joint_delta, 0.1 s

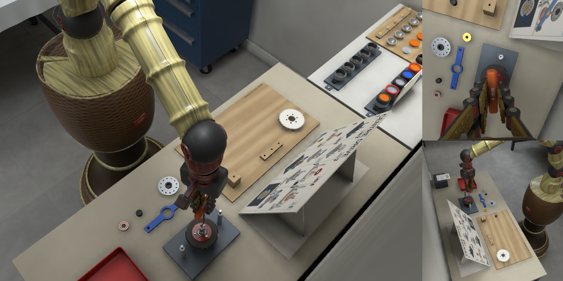R joints 18 25 23 71 0 61 -117, 672 -213 202, 0 0 -100, 99 16 0, 14. Torso joints 245. Base. Camera 908 -507 1039, -34 45 -83, 79 61 1

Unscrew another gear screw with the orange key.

R500500500499499499798486 B500500500
